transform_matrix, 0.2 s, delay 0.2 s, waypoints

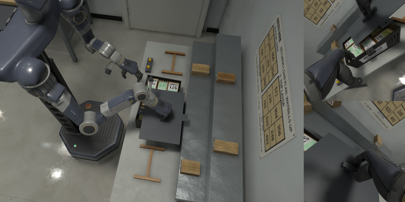R 596 -109 176, 0 0 -100, 100 -3 0, 12, tips 14 31 124, 24 58 126, 5 59 125, -11 43 55, -22 42 50. L 383 82 171, 1 3 -100, -100 3 -1, 65, tips 15 -6 124, 24 -87 125, 6 -87 125, -10 -40 66, -21 -39 59. Base. Camera 621 -654 1312, -8 47 -88, 99 17 0
right matrix: 0.026 1.000 0.002 0.596 1.000 -0.026 0.003 -0.109 0.003 0.002 -1.000 0.176; gripper: 0.012; thumb: 0.014 0.031 0.124; index: 0.024 0.058 0.126; middle: 0.005 0.059 0.125; ring: -0.011 0.043 0.055; little: -0.022 0.042 0.050
left matrix: -0.031 -0.999 0.014 0.383 -0.999 0.032 0.032 0.082 -0.032 -0.013 -0.999 0.171; gripper: 0.065; thumb: 0.015 -0.006 0.124; index: 0.024 -0.087 0.125; middle: 0.006 -0.087 0.125; ring: -0.010 -0.040 0.066; little: -0.021 -0.039 0.059
base: 0.000 0.000 0.000

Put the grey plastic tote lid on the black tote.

right matrix: 0.002 1.000 0.002 0.565 1.000 -0.002 0.001 -0.032 0.001 0.002 -1.000 0.171; gripper: 0.001; thumb: 0.017 0.055 0.116; index: 0.021 0.045 0.121; middle: 0.006 0.050 0.121; ring: -0.011 0.044 0.055; little: -0.021 0.041 0.052
left matrix: -0.038 -0.999 0.006 0.383 -0.999 0.038 0.019 0.082 -0.019 -0.006 -1.000 0.171; gripper: 0.066; index: 0.024 -0.086 0.125; middle: 0.006 -0.086 0.125; ring: -0.010 -0.041 0.066; little: -0.021 -0.039 0.058
